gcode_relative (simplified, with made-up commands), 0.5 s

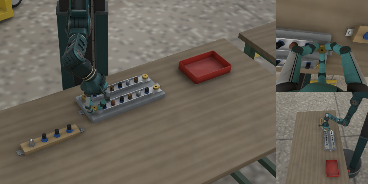R 409 46 47, 0 0 -100, 5 -100 0, 21, tips 0 -18 152, 15 9 152, -17 10 152. Base. Camera 1784 60 1229, -77 9 -63, 8 100 4

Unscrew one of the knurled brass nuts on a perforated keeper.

G91 G1 X-0.1 Y-0.2 Z-0.4 A0.0 B0.2 C-53.6 S28.2
M100 (thumb) 0.0 -2.9 0.5
M100 (index) 4.3 2.8 -0.5
M100 (middle) -2.7 2.0 0.5
